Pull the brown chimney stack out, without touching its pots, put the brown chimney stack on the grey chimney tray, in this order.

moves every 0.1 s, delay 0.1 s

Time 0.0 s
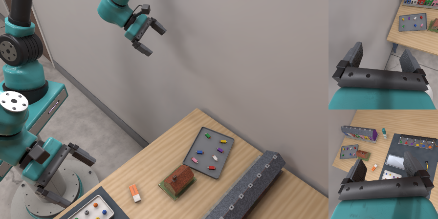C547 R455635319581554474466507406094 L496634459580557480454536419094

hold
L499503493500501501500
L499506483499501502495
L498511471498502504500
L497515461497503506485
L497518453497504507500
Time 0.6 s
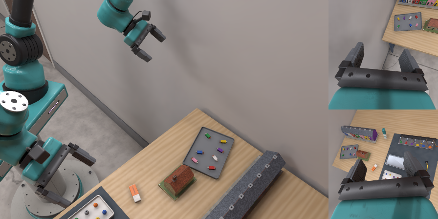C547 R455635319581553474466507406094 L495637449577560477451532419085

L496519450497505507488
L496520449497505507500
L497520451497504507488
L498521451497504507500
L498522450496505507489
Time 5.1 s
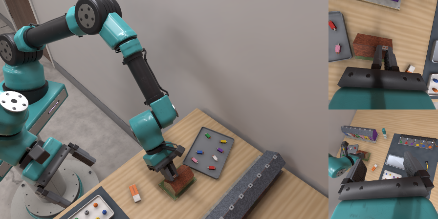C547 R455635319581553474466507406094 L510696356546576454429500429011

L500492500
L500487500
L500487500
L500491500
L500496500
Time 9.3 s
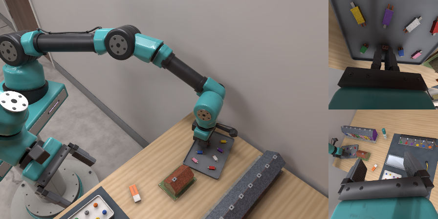C547 R455635319581553474466507406094 L541708400504600497450500414012

hold
L500501500500500500510
L500501500500500500507
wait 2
L500495500500500499500
L500486501499500498500
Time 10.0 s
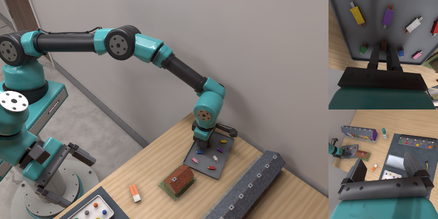C547 R455635319581553474466507406094 L541709400504600497450500414022

L499478501496500495508
L497474502493500490500
L494472503492500486520
L492472505491500484500
L490475506491500485521
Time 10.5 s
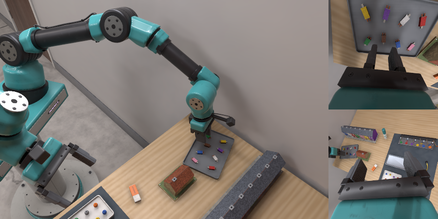C547 R455635319581553474466507406094 L540697401519598489450500414036

L487476508490500485500
L486479508491500486515
L486481508492500487500
L489486506493500490500
L492490505495500493500
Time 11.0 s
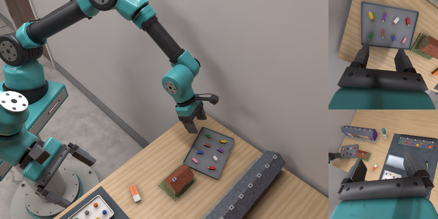C547 R455635319581554475466507406094 L533685404545586475450500414065

L495495503498500496500
L498498501499500498500
hold
hold
L500501500
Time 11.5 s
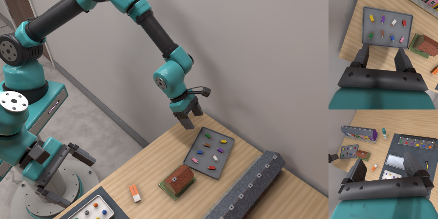C547 R455635319581553474466507406094 L531682406551581470450500413065

hold
hold
hold
hold
hold
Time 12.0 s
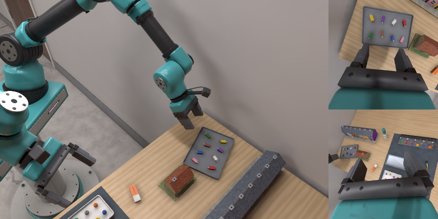C547 R455635319581553474466507406094 L531683406551581471450500413065

hold
hold
hold
hold
hold
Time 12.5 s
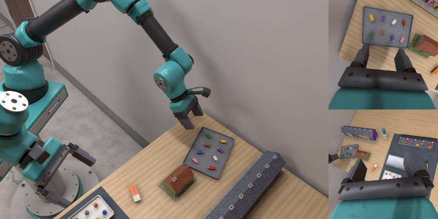C547 R455635319581553474466507406094 L531683406551581471450500413065

done
